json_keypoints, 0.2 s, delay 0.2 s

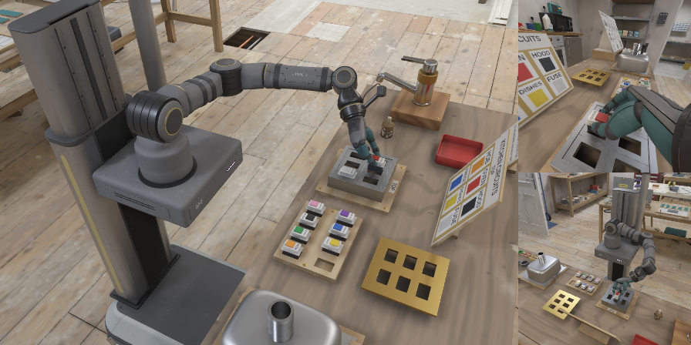R 527 241 84, 64 -2 -76, 0 -100 3, 8, tips 13 25 104, 13 54 105, 5 38 53. Base. Camera 671 -627 787, -36 66 -66, 89 45 -4
{"arm": {"points": [449.9, 244.0, 175.8, 527.2, 255.3, 83.7, 527.1, 227.3, 84.5], "thumb": [13.0, 25.4, 104.0], "index": [12.6, 54.5, 104.8], "middle": [5.4, 37.7, 53.1]}, "base": [0.0, 0.0, 0.000]}

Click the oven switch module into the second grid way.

{"arm": {"points": [450.6, 244.2, 162.7, 527.9, 251.4, 70.7, 527.9, 231.4, 71.3], "thumb": [14.1, 39.8, 99.2], "index": [15.1, 40.0, 100.1]}}
